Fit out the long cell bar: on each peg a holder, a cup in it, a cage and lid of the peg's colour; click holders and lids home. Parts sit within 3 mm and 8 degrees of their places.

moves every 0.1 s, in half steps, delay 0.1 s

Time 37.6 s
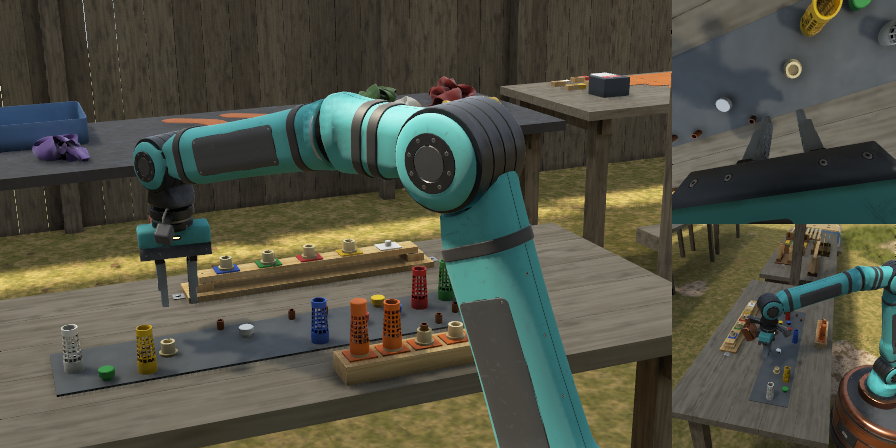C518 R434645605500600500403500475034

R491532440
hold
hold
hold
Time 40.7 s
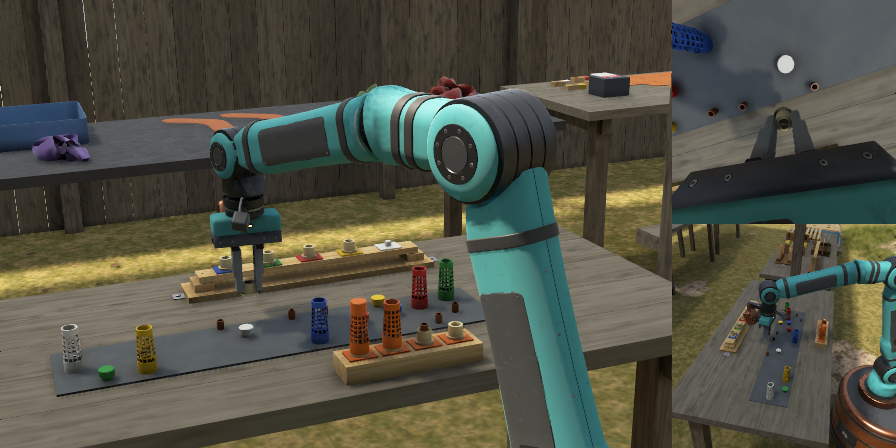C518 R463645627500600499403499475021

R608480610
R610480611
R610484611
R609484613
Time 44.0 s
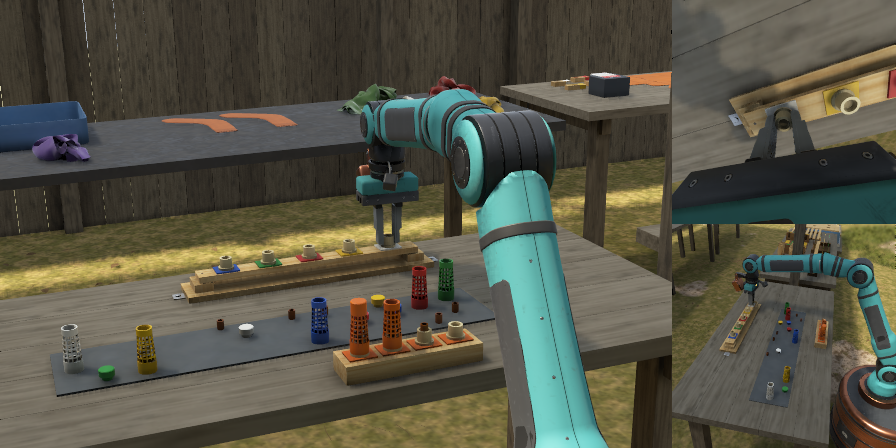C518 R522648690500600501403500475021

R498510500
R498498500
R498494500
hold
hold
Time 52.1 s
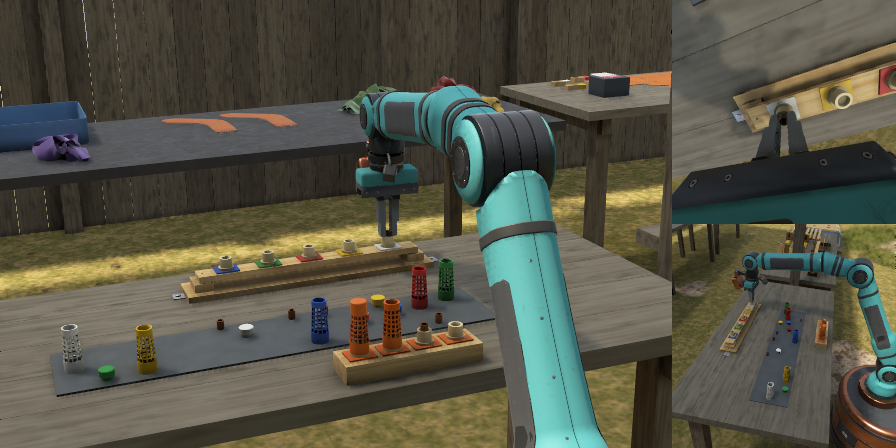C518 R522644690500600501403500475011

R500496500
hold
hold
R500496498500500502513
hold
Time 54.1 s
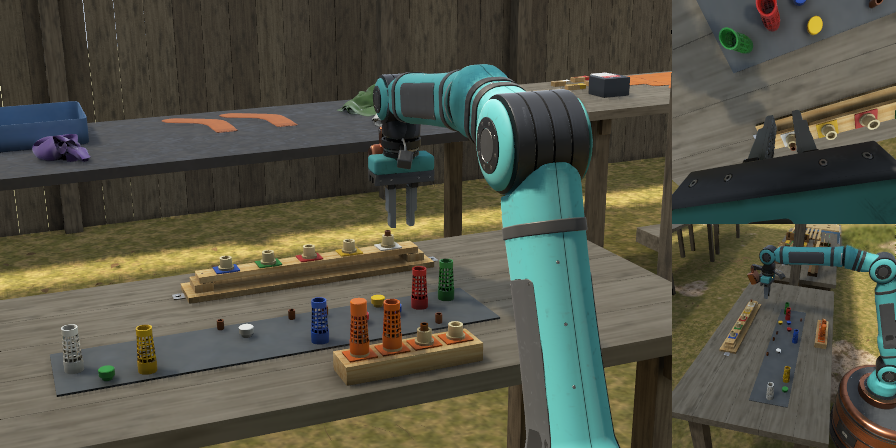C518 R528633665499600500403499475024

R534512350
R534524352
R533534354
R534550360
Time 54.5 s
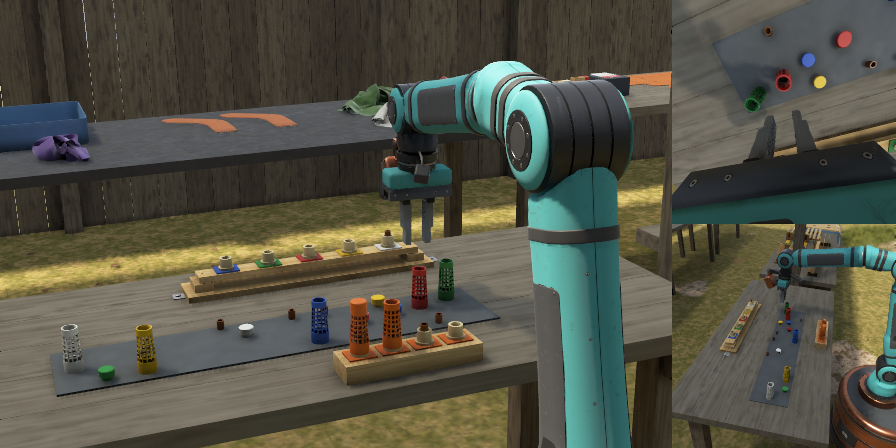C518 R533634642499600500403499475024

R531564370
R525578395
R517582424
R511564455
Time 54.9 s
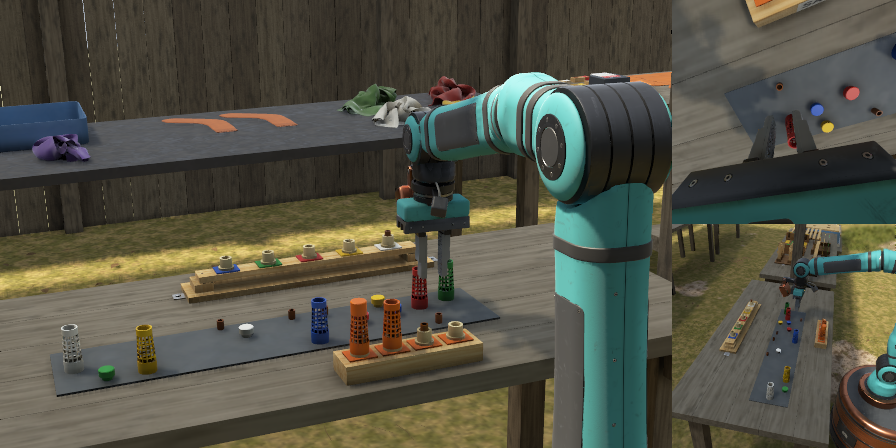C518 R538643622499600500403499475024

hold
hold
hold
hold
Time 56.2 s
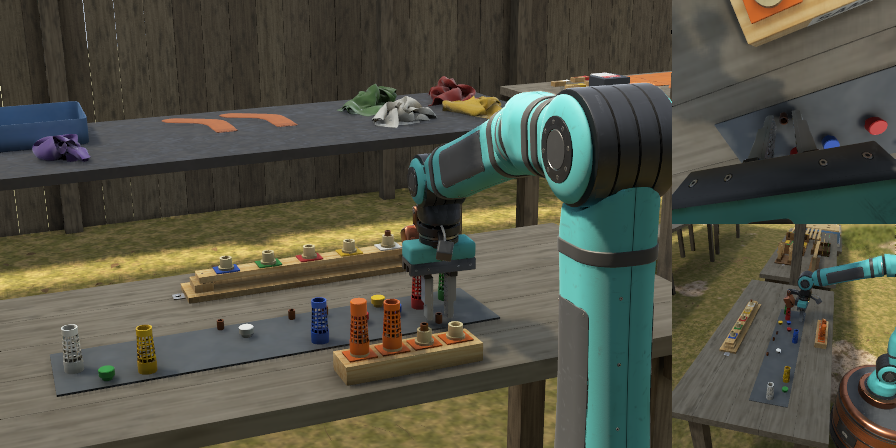C518 R539657617500600500403500476024

hold
hold
hold
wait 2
R497466503
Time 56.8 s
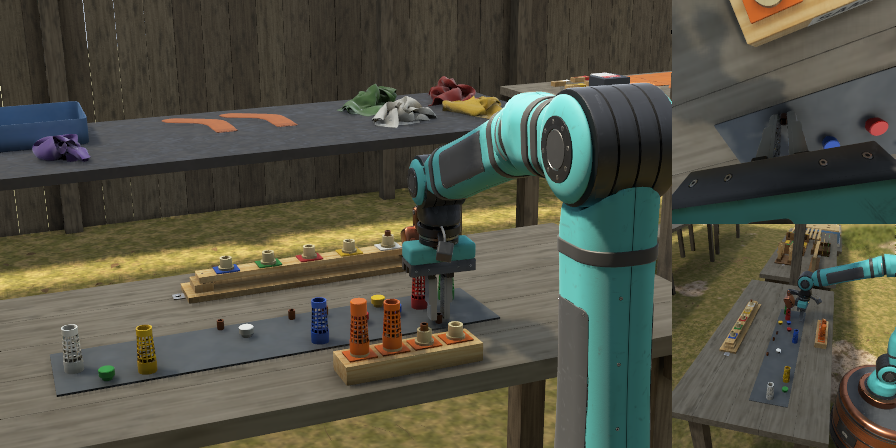C518 R539657617500600500403500476011

R493432511
R483400529
R474388547
R460394570
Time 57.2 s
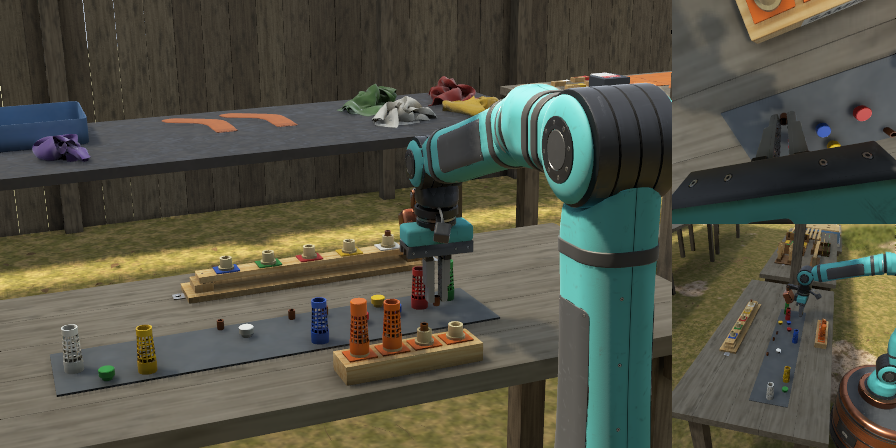C518 R538648619500600500403500476011

R451408589
R444426602
R440440611
R436456616
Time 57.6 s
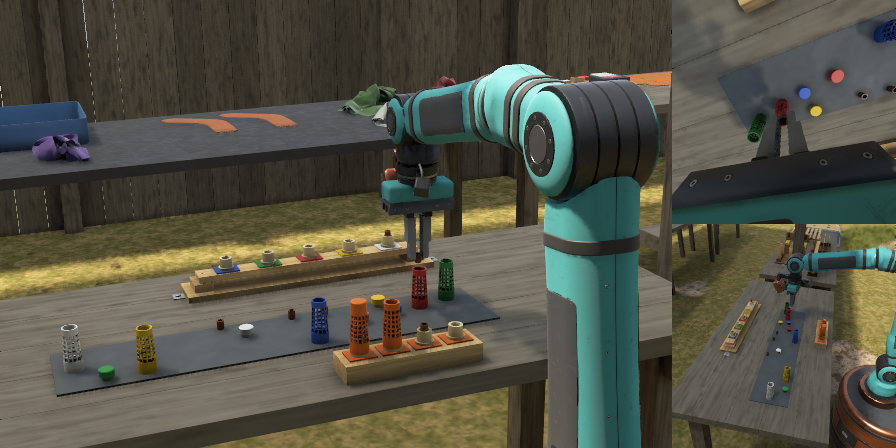C518 R531634632500600500403500476011

R433470621
R431482623
R430492625
R432500623
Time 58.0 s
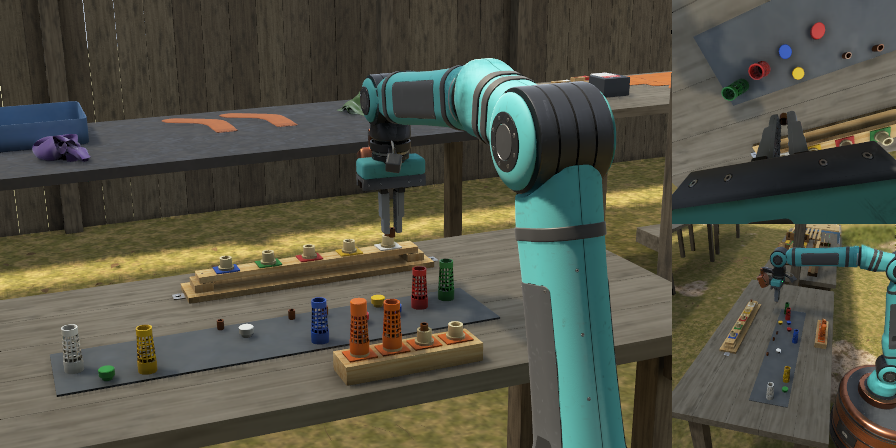C518 R520629651500600500403500476011

R432510623
R433520621
R434532618
R444544602
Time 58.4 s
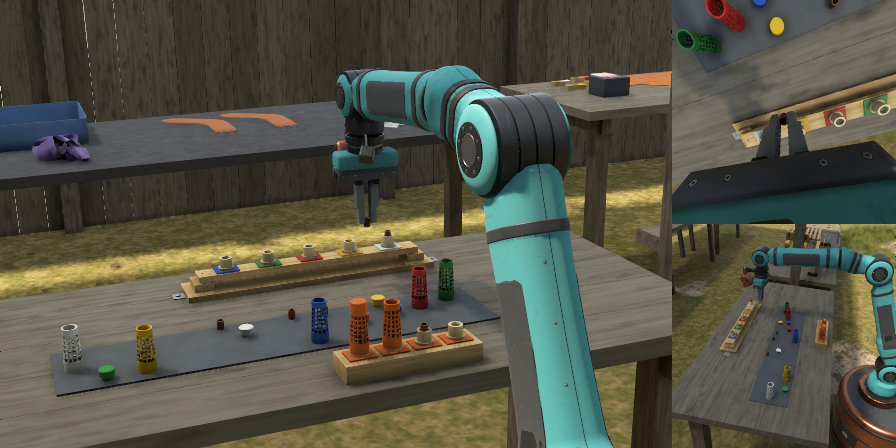C518 R510631670500600500403500476011

R456550580
R473540551
hold
hold
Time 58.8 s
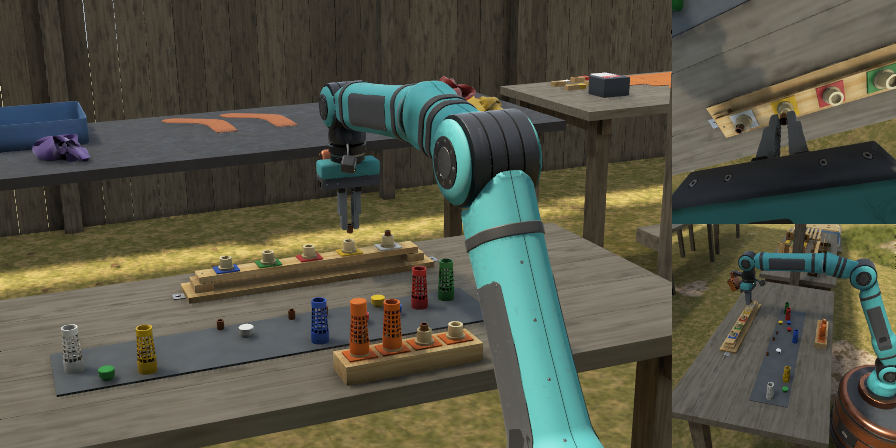C518 R503638682500600500403500476011

hold
hold
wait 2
R500508500
R500516500
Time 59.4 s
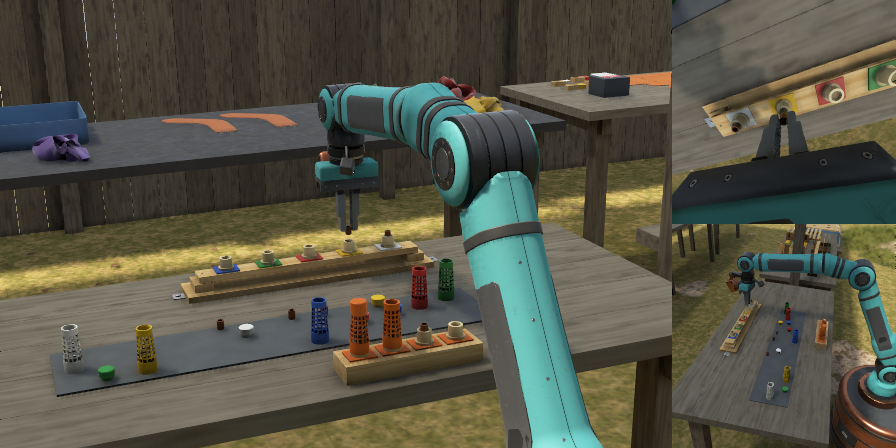C518 R503639683500600500403500476011

R500524500
R500524498
R500526498
R500524498
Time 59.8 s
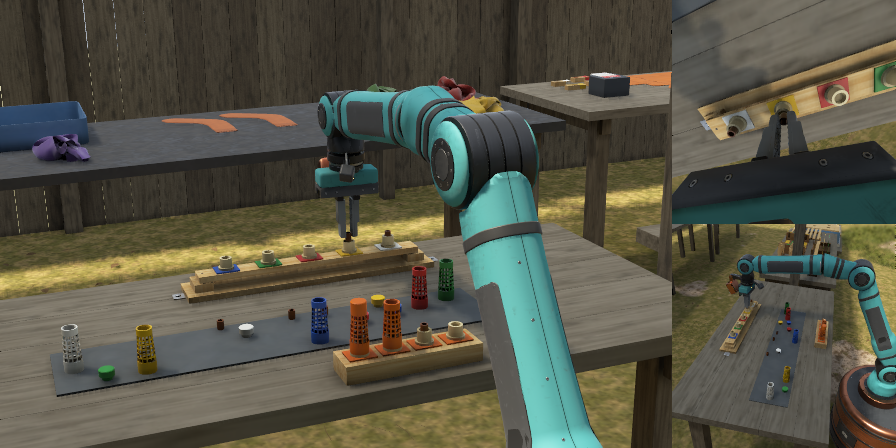C518 R503643683500600500403500476011

R500514498
R500502500
hold
R500496500
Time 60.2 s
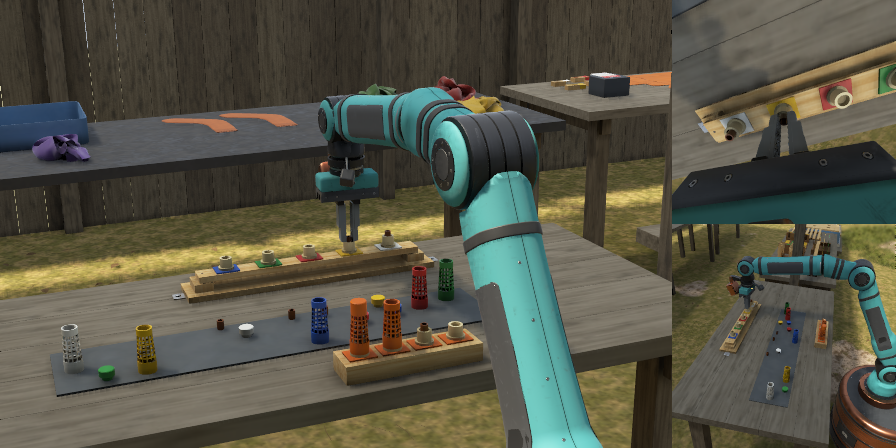C518 R503644683500600500403500476011

hold
hold
R500496498501500502513
hold
hold
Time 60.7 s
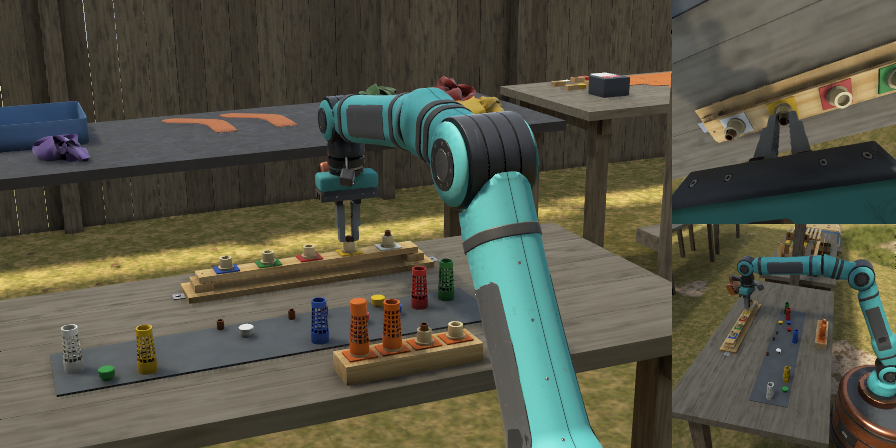C518 R503644683500600500403500476024

hold
hold
hold
R498466481
R493440461
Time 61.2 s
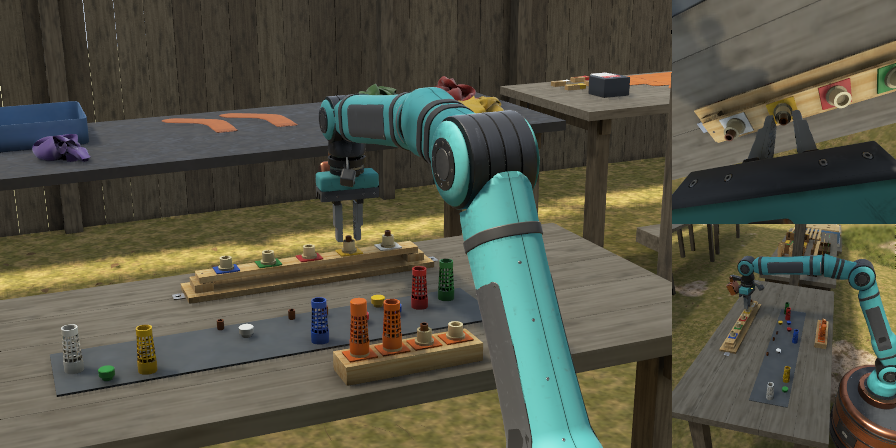C518 R503644683499600500403499476024

R484430422
R478446388
R474476364
R473502351
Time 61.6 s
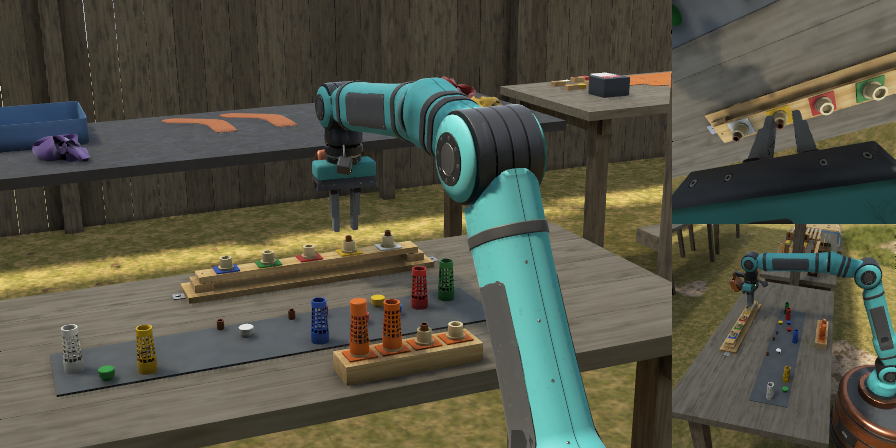C518 R501636675499600500403499476024

R471522351
R471536351
R472548353
R473558357
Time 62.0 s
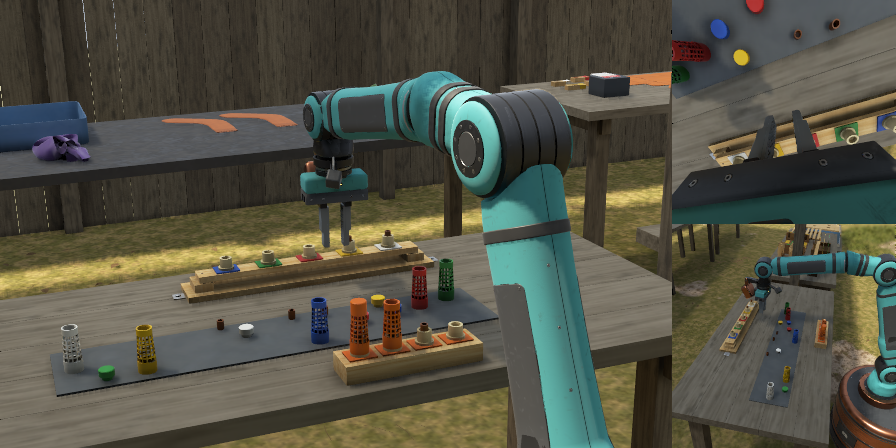C518 R496638652500600501403500476024

R477566375
R481566401
R489550436
hold
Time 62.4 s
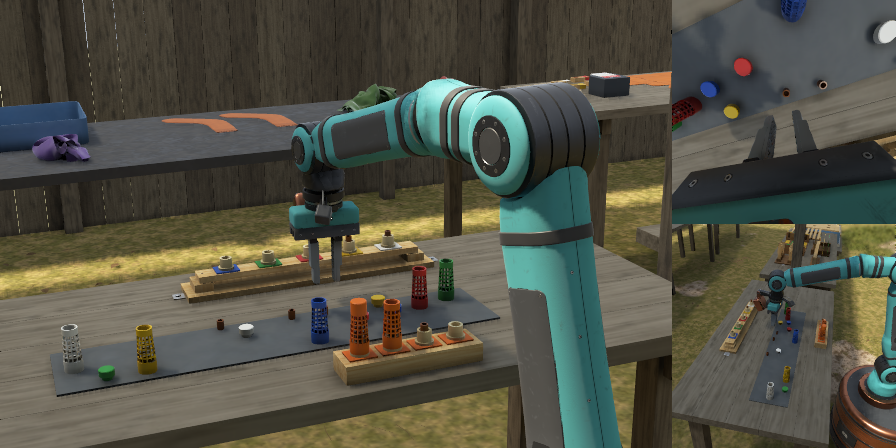C518 R492648633500600501403500476024

hold
hold
R501498496
hold
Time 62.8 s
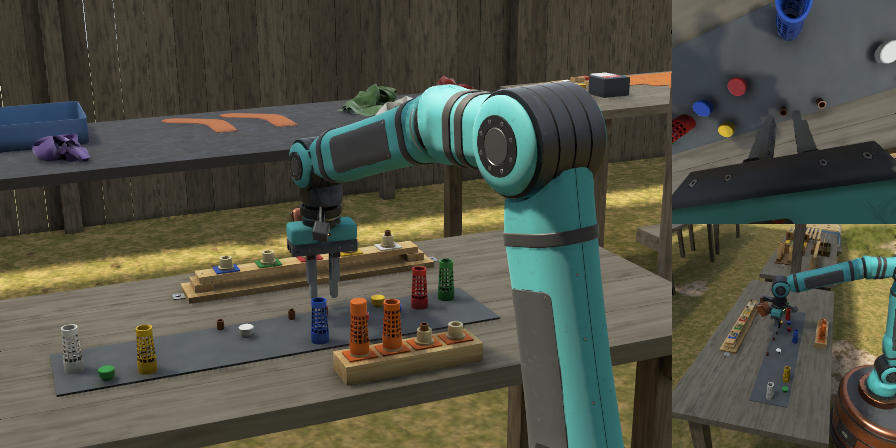C518 R492651628499600500403500476024

R500500498
R502514499
R502528499
R502534499
R500528498
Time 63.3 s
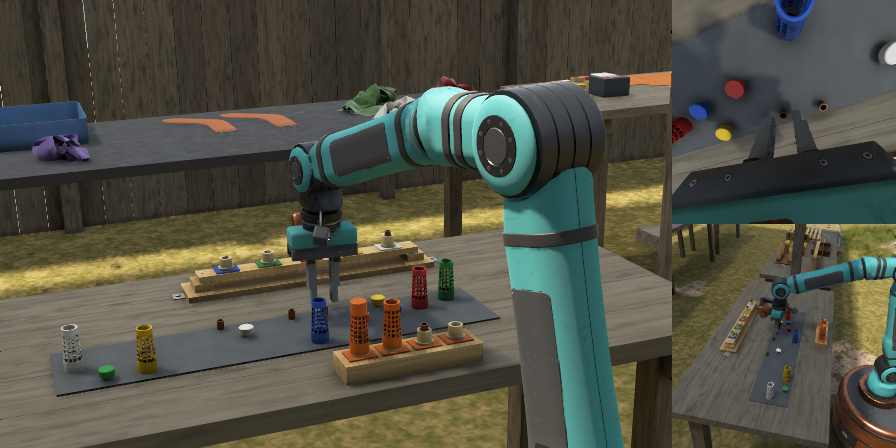C518 R492654628499600500403499476024

R500518498
hold
hold
R502498499500500500485
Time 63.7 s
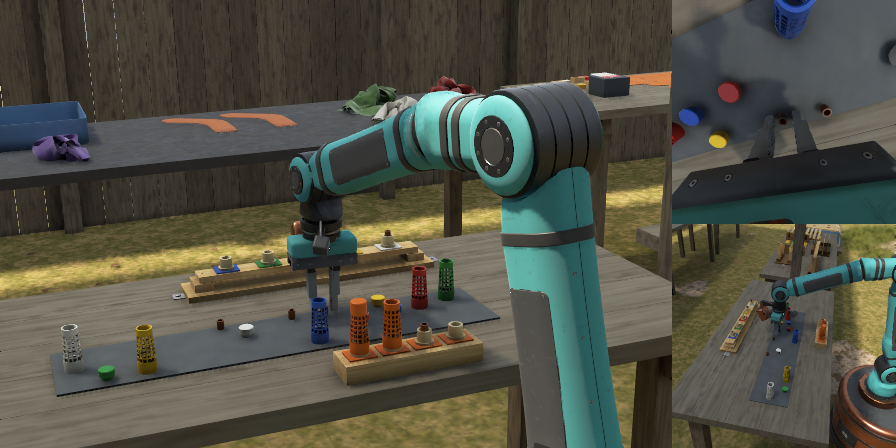C518 R491657628499600500403500476024

hold
hold
hold
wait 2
R498472526
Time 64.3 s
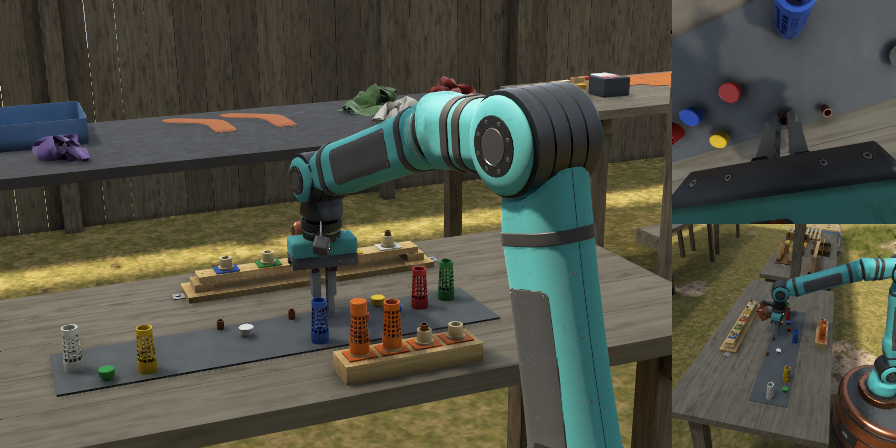C518 R492657628500600500403500476011

R493448554
R486428591
R482426615
R480428631
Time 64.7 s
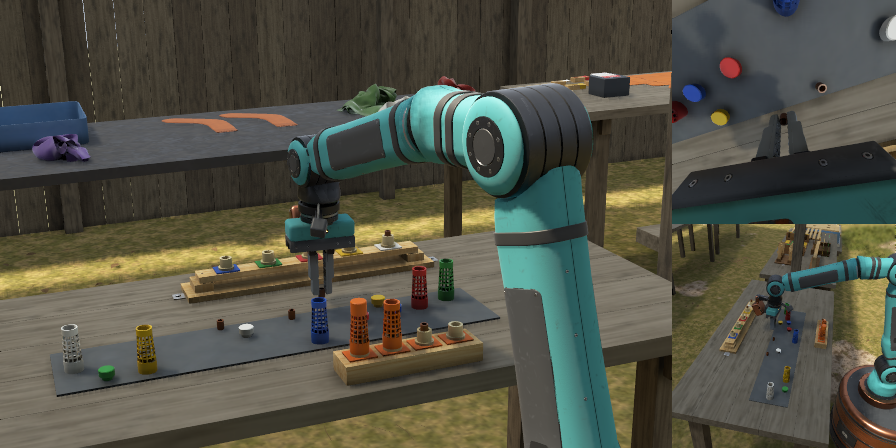C518 R490650637499600500403500476011

R479436641
R480442646
R478452647
R481472635
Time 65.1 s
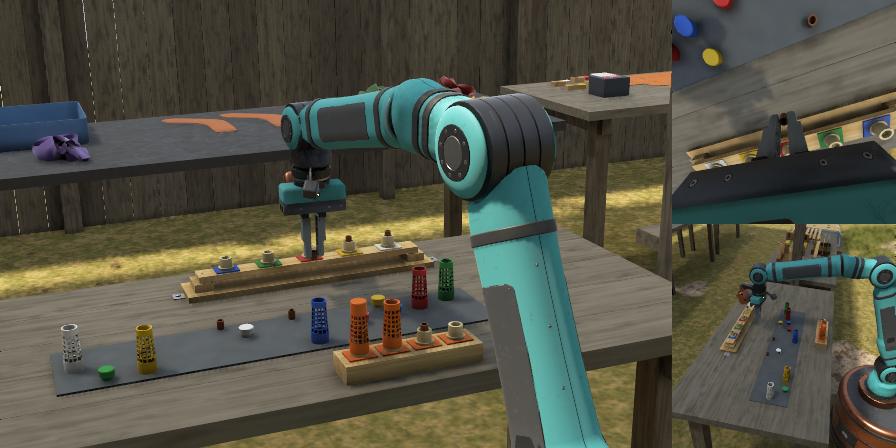C518 R487641658499600500403499476011

R484490615
R489502578
R494502542
hold
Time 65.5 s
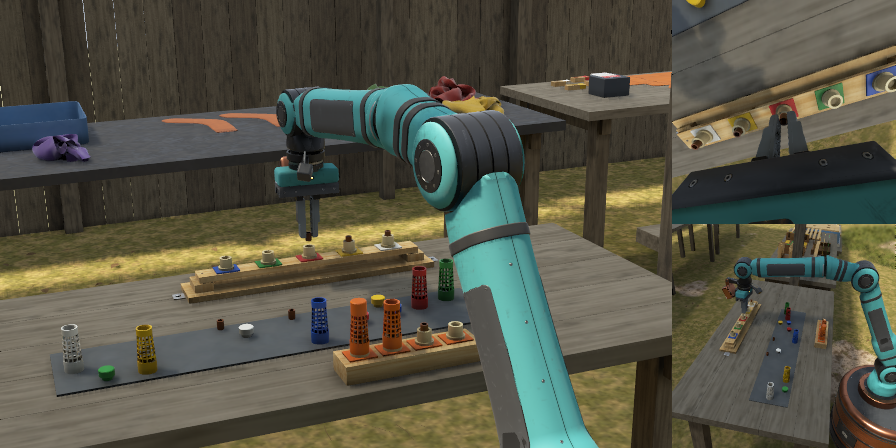C518 R484639675500600500403500476011

R501496504
hold
hold
hold
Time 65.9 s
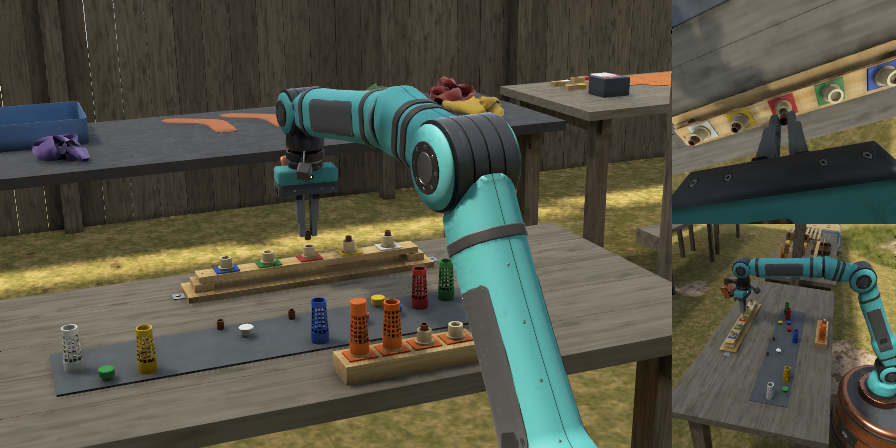C518 R484639676500600500403500476011

hold
R502508499
R502516500
R502524500
R502524500
R502526499
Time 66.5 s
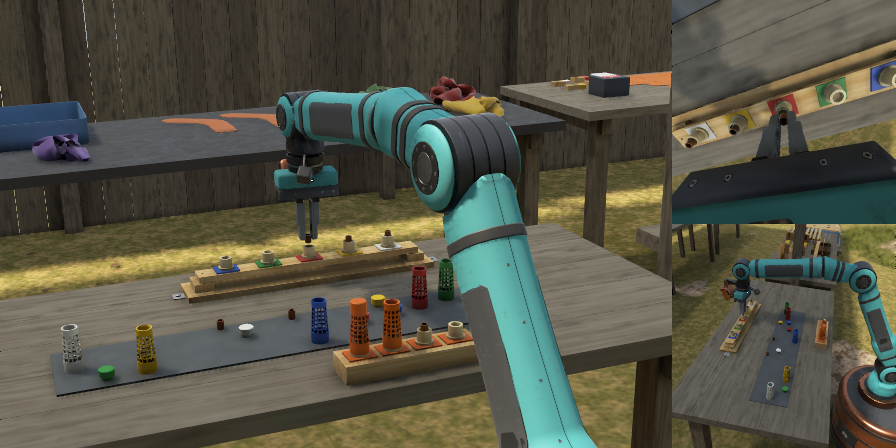C518 R484641677500600500403500476011

R502524499
R502512499
R500502500
R500496500
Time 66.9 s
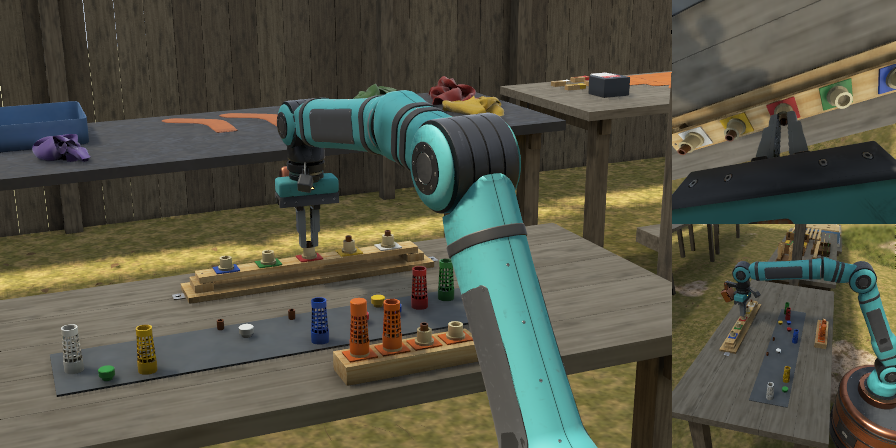C518 R484644677500600500403500476012

hold
hold
hold
R500496498500498500513
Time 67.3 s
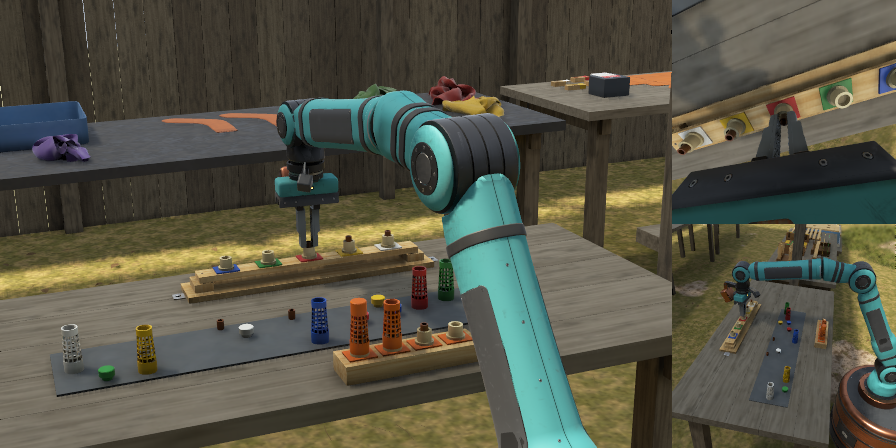C518 R484644677500600500403500476011

hold
hold
hold
hold
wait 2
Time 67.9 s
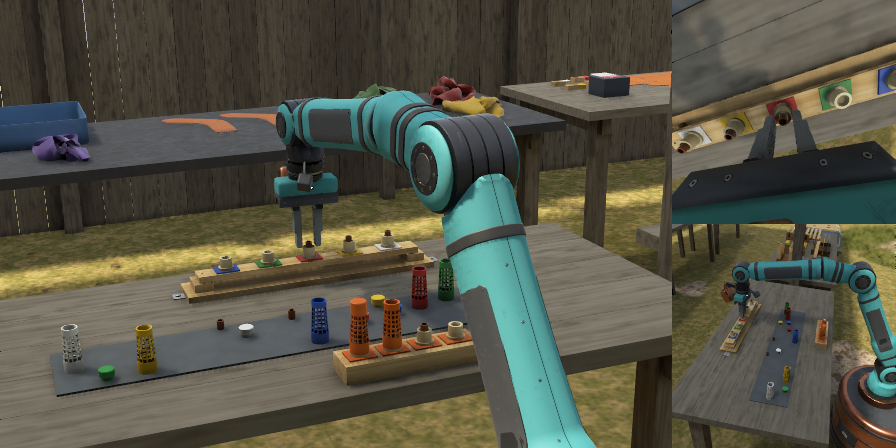C518 R484644677500600500403500475024

hold
R504496499
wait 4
R500472484
R497452462
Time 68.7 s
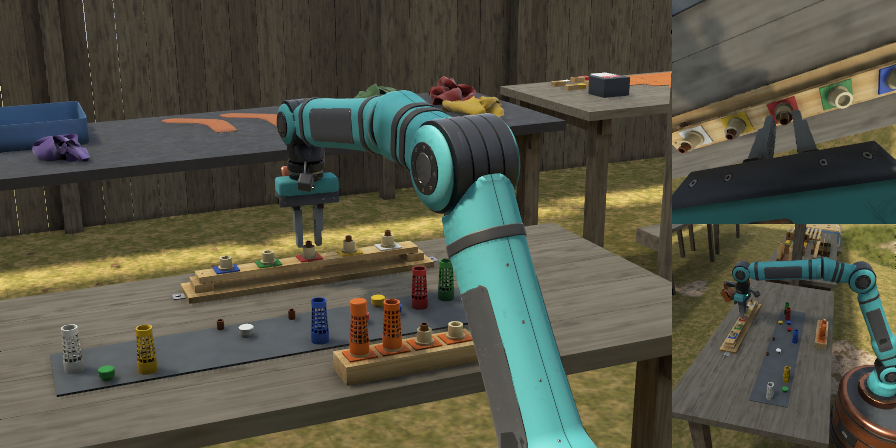C518 R484644677500600500403500475024

R492450426
R488470394
R485494372
R486512362
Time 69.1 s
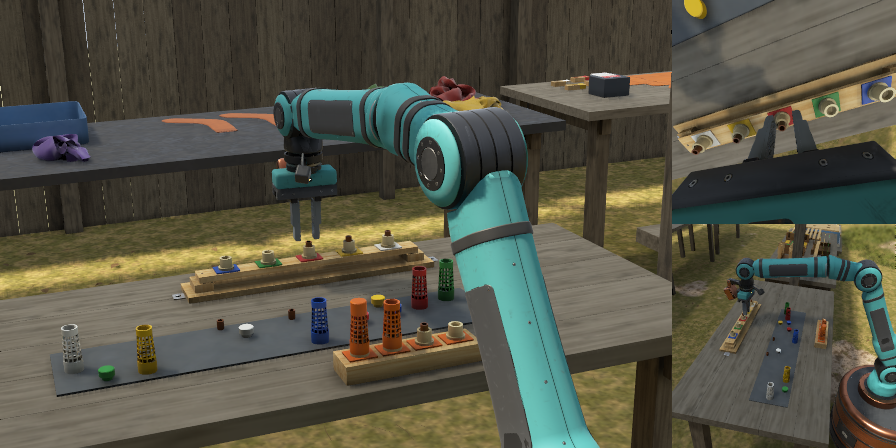C518 R483638668500600500403500475024

R486522360
R487528358
R487532358
R486538362
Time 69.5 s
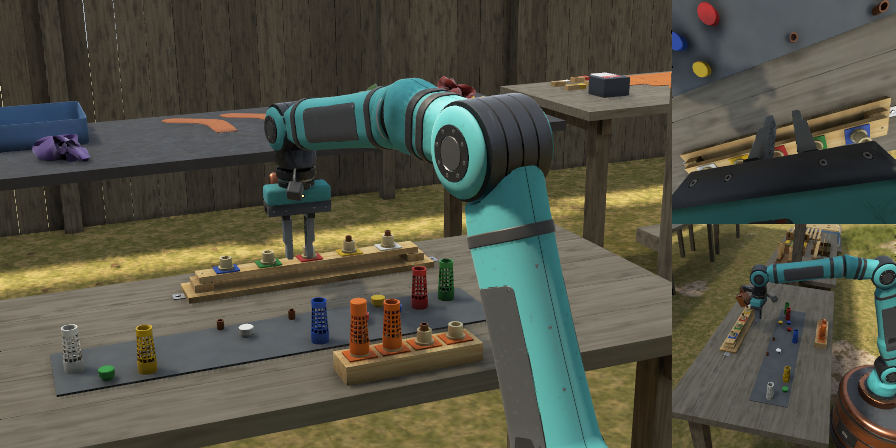C518 R481641648500600500403500475024

R489546382
R491552407
R495540441
R498524468
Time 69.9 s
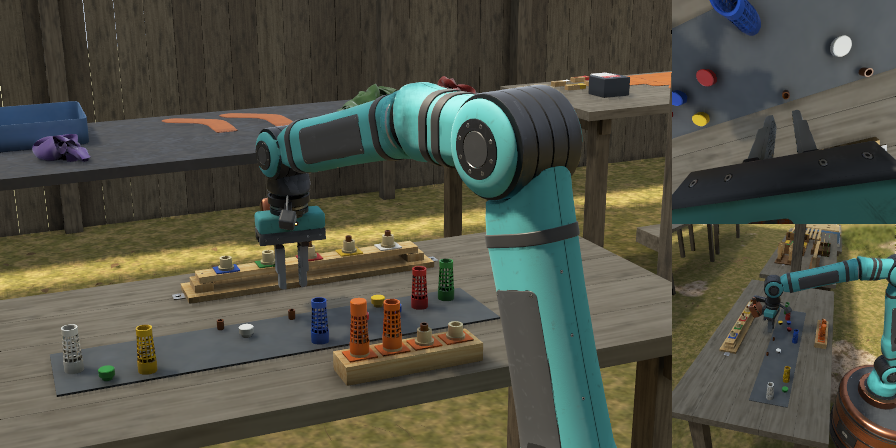C518 R478648629500600500403500475024

hold
hold
hold
R502498499
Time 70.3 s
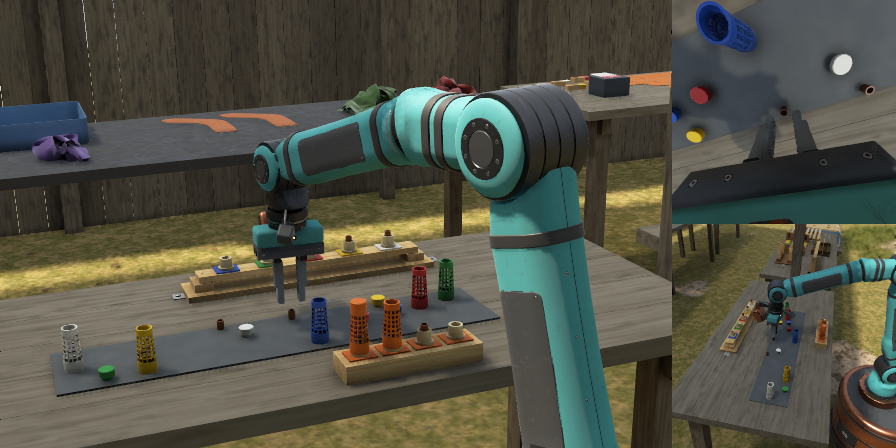C518 R478651625500600500403500475024

R502500499
R502514499
R502528499
R502534499
R502528499
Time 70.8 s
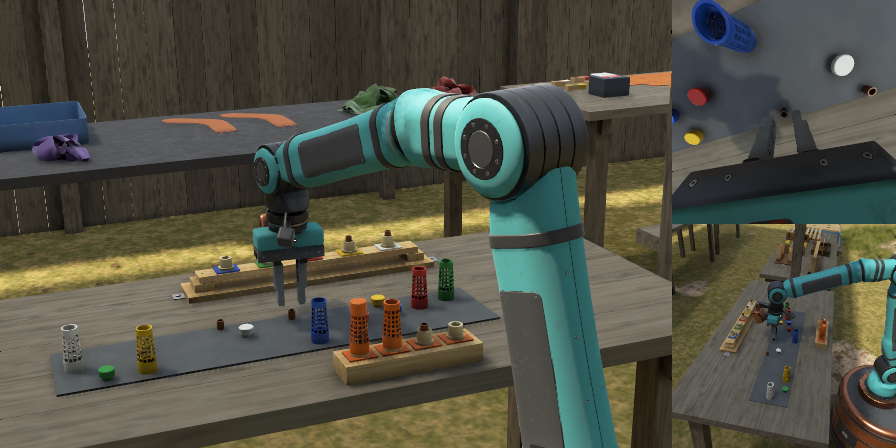C518 R478653625500600500403500475024

R500518498
hold
hold
R502498499500500500485
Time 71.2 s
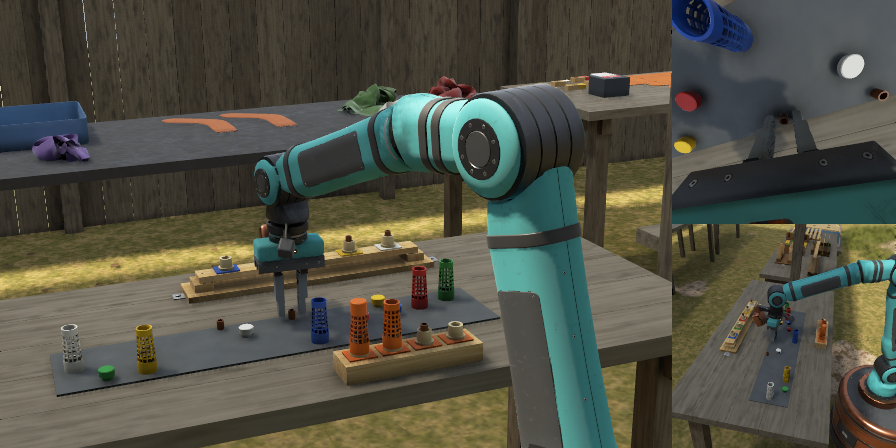C518 R478657625500600500403500475024

hold
hold
hold
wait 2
R494472523
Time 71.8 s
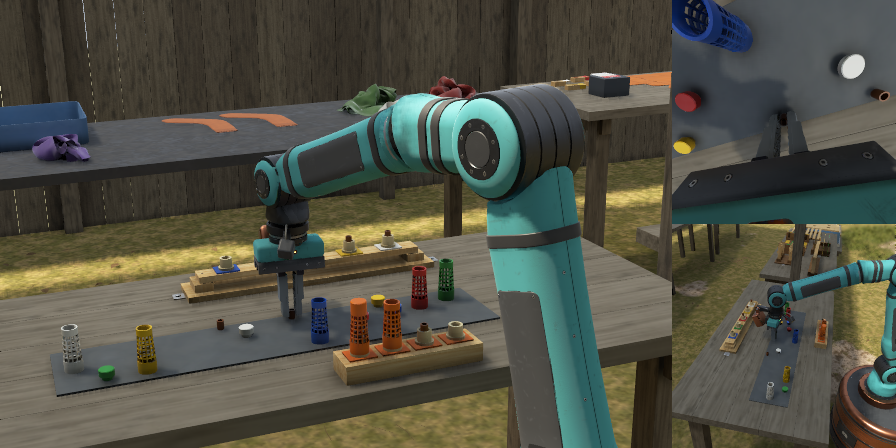C518 R478657625500600500403500475011

R487448550
R479428583
R472424608
R466428624
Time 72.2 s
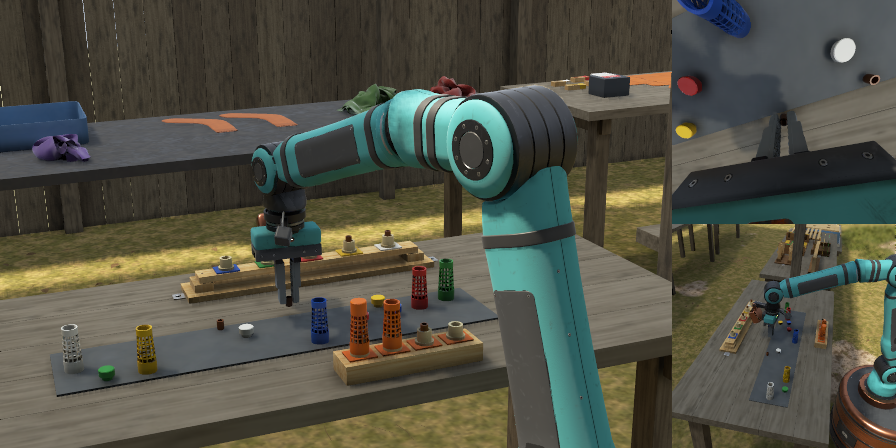C518 R476652631500600500403500475011

R464434631
R463442637
R463452637
R467472628
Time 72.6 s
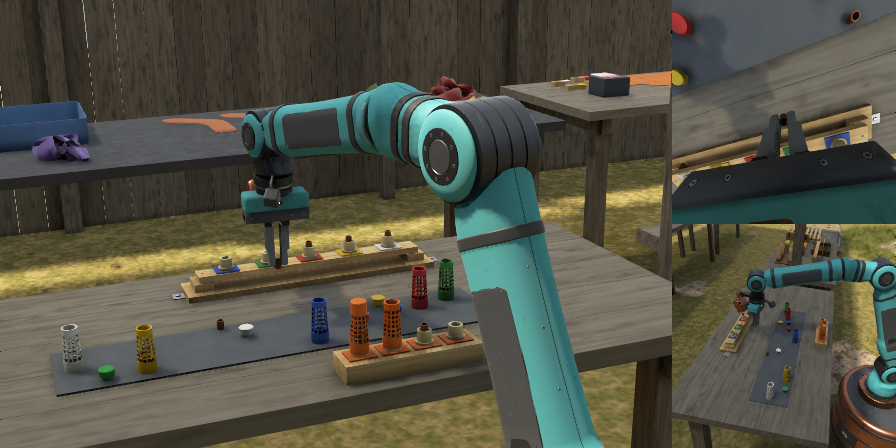C518 R471642650500600499403500475011

R472490609
R481500574502500500500
hold
hold
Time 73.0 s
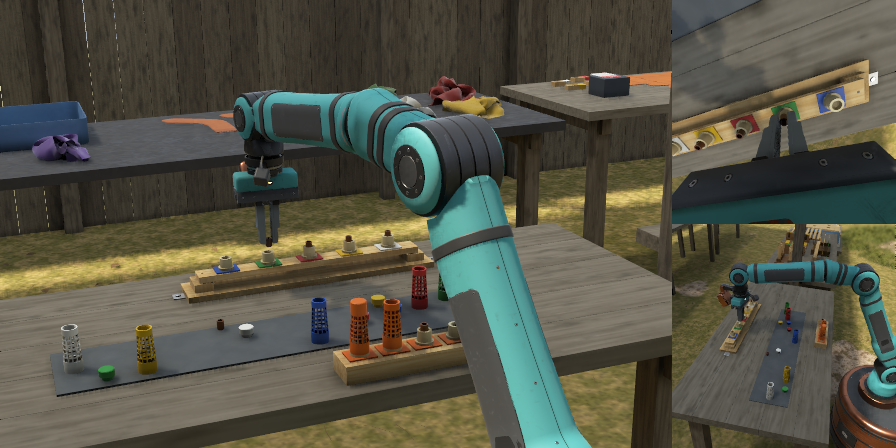C518 R466639668500600499403500475011

hold
R502498500
hold
hold
hold
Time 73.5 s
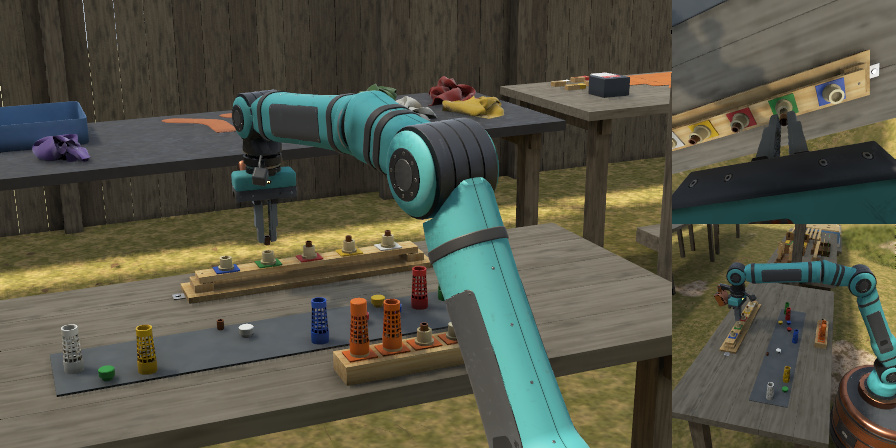C518 R465639670500600500403500475011

R502508499
R502518500
R502524500
R502526500
R502526499
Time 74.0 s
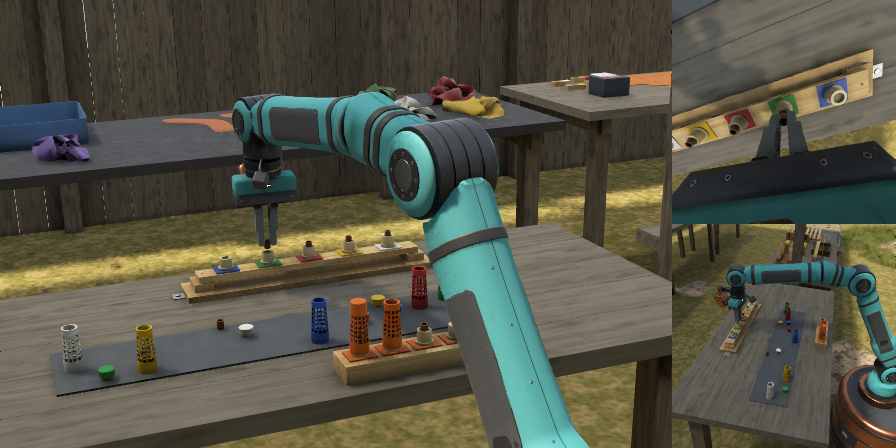C518 R465641670500600500403500475011

R502524499
R502512499
R502500500
hold
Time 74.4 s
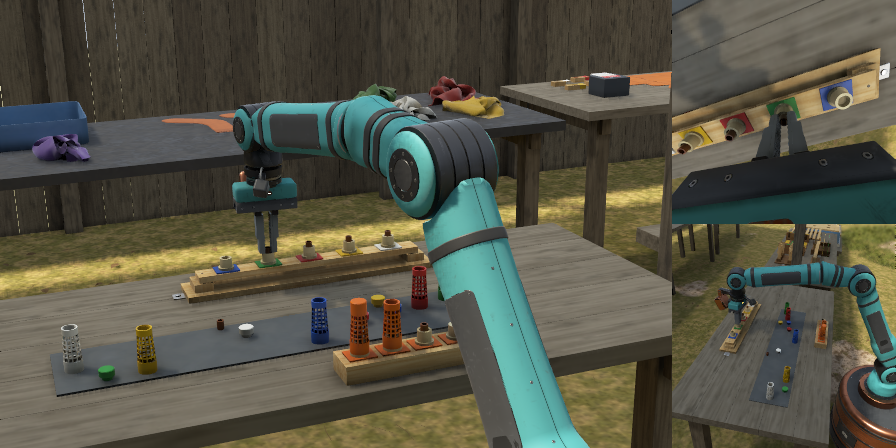C518 R465644670500600500403500475011

hold
hold
R502498500500500500513
hold
hold
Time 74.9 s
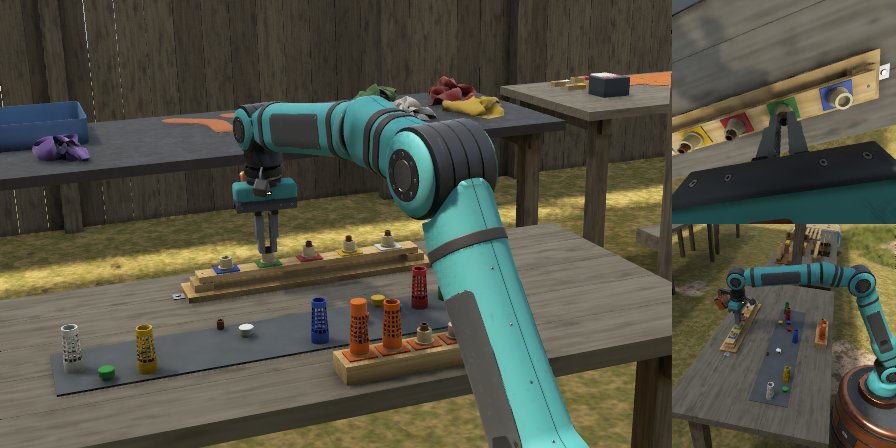C518 R465644670500600500403500475018

hold
hold
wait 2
R499464487
R493438471
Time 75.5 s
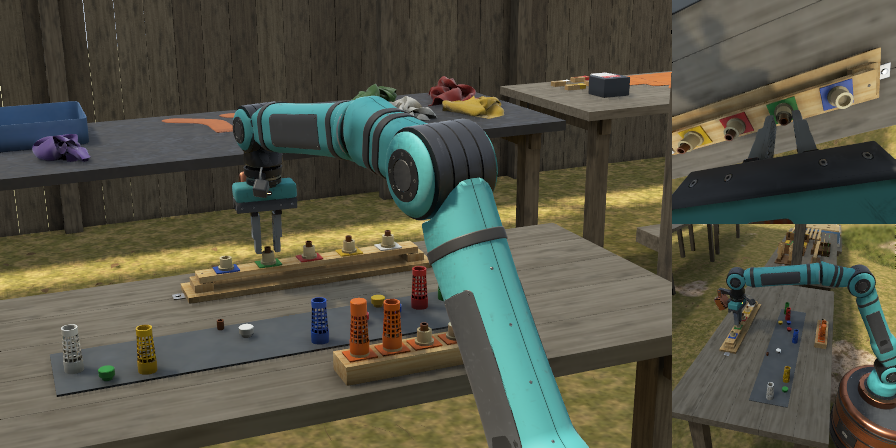C518 R465645670500600500403500475024

R482440432
R471466394
R462498366
R459518353
